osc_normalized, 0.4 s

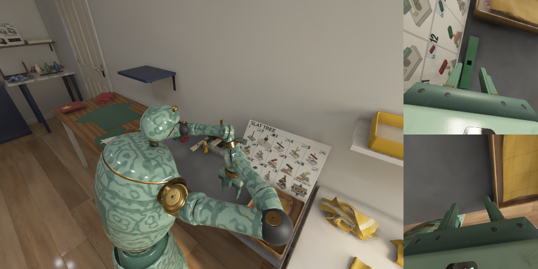R 393 -247 102, 0 0 -100, 21 -98 0, 59. L 581 -116 69, 9 -44 -89, -98 -22 1, 39. Base. Camera -44 -625 789, 50 67 -55, 80 -60 -1

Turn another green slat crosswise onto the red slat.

[0.000, 0.000, 0.000, 0.000, 0.000, 0.000, -0.08, 0.001, -0.007, -0.038, 0.000, 0.000, 0.000, 0.28, 0.000, 0.000, 0.000]
